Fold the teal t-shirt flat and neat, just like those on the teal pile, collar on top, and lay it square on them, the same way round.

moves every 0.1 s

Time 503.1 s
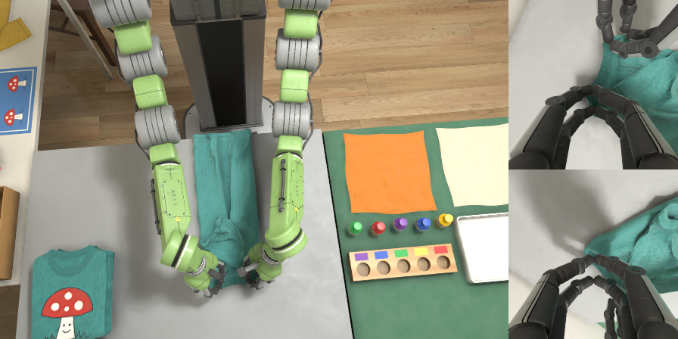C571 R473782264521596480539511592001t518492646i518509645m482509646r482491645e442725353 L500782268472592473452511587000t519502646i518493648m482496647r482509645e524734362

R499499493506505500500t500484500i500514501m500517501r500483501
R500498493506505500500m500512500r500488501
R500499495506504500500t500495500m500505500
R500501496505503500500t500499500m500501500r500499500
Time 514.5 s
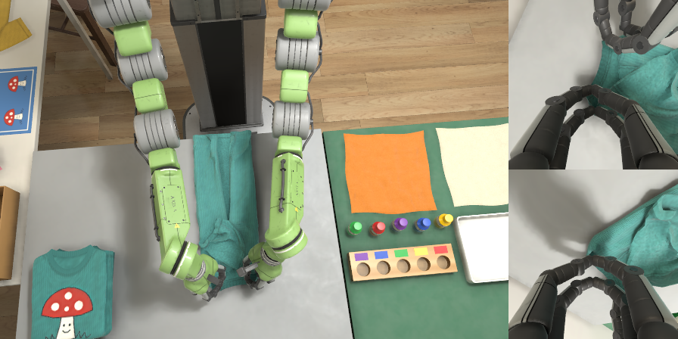C571 R473782263521596483544506589000t518494643i518504643m482504642r482494642e442723350 L500782268472592473452511587000t519502646i518493648m482496647r482509645e524734362

Rt500508495i500487492m500488494r500512494
Rt500501499i500496498m500498499r500502499
Rt500496501i500505502m500506502r500494502
Rt500496501m500506502r500494502
hold
Rt500511494i500484491m500485492r500515492
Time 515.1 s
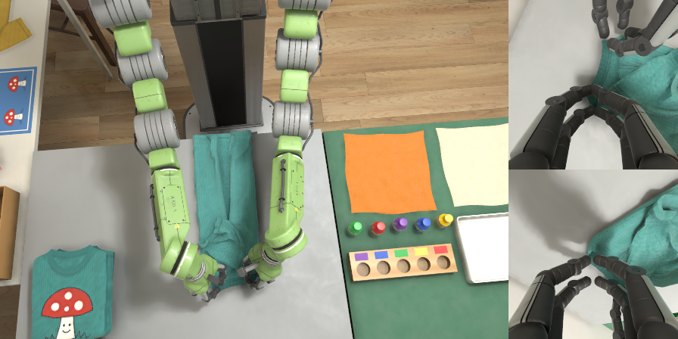C571 R473782263521596483544506589002t518489644i518508645m482510644r482488645e442723350 L500782268472592473452511587000t519502646i518493648m482496647r482509645e524734362

Rt500524487i500468479m500469480r500532480
Rt500526484i500466474m500466475r500535476
Rt500518490i500475483m500476485r500524485
Rt501510494i500483490m500485492r500515492
Rt501504497i500492496m500494497r500506497
Rt500497501i500502502m500503502r500496502
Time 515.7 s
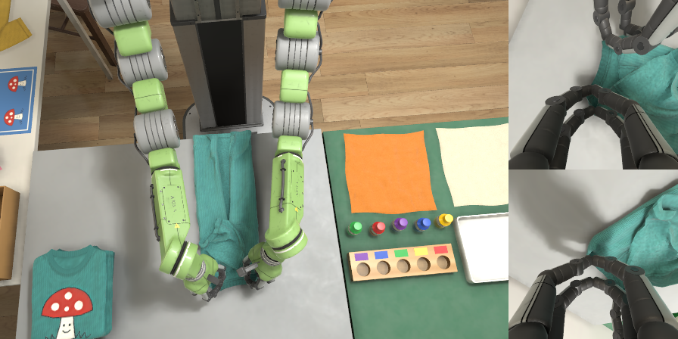C571 R473782263521596483544506589000t519493643i518504643m482505642r482493642e442723350 L500782268472592473452511587000t519502646i518493648m482496647r482509645e524734362

Rt500495502i500506503m500507503r500493503
hold
Rt500505498i500494497m500495498r500506498
Rt500518490i500475485m500476486r500524486
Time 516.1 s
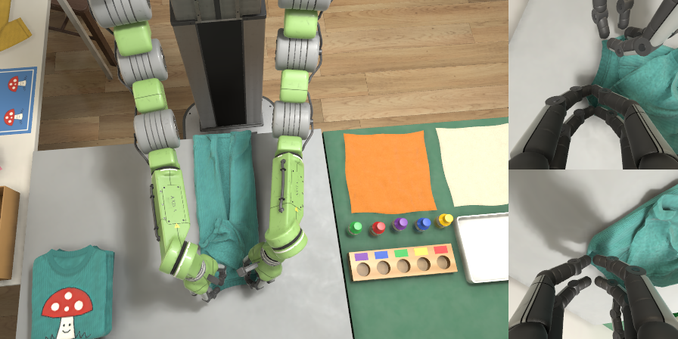C571 R473782263521596483544506589000t518492643i518505644m482506643r482492643e442723350 L500782268472592473452511587000t519502646i518493648m482496647r482509645e524734362

Rt500528483i500463472m500463473r500537474
Rt500523486i500469476m500470478r500530479
Rt500516491i500477485m500479487r500521487
Rt500509495i500485491m500487493r500513493
Rt500502498i500495497m500497498r500503498
R499498501499502500500t500500499i500497498m500499499r500501499
R498498501499504499500t500492501i500508502m500508502r500493502
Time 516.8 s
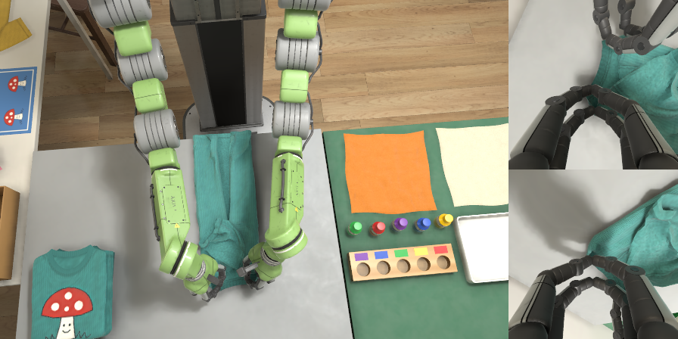C571 R473782263521596483545506589000t518492643i518505643m482505642r482493642e442723350 L500782268472592473452511587000t519502646i518493648m482496647r482509645e524734362

R498498500500506498500t500483503i500519504m500518504r500484504
R496497499500509498500t500483503i500521504m500519504r500482504
R496497499499512498500t500490502i500514503m500513503r500488503
R496498500499512497500i500505501m500505501r500496501
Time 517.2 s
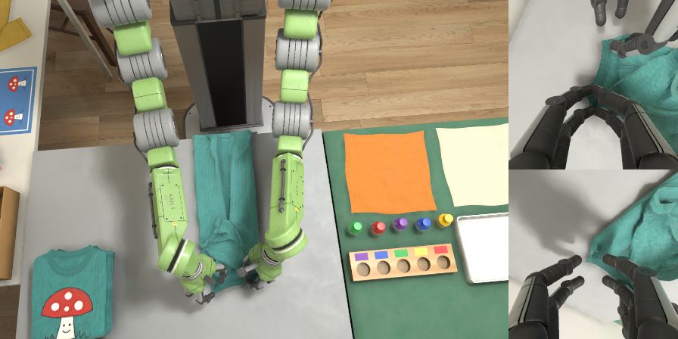C571 R471781263521596480557505582032t518475646i518524647m482523646r482476646e441725351 L500782268472592473452511587000t519502646i518493648m482496647r482509645e524734362

R496499500499512497500t500501500
R496499499500512497500t500502500i500499499m500499500r500501500
R496501500500512497500r500502500
R496502500499512497500i500499500
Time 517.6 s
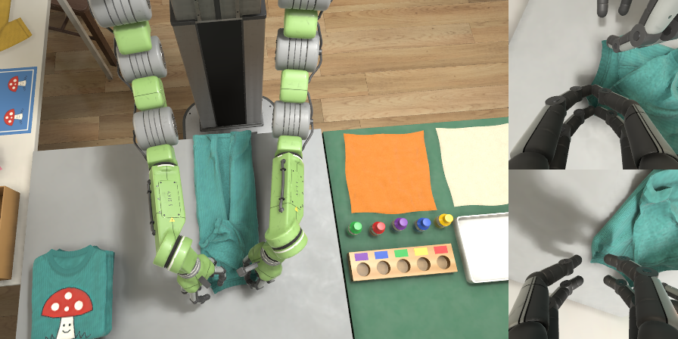C571 R470781262522594475570502571031t518476646i518523646m482523646r482476646e440727353 L500782268472592473452511587000t519502646i518493648m482496647r482509645e524734362

R496503500499512496500t500501500i500499500m500499500
R497504500500511496500m500499500
R498505500500510497500i500499500r500501500
R498506501500509498500i500499500m500499500
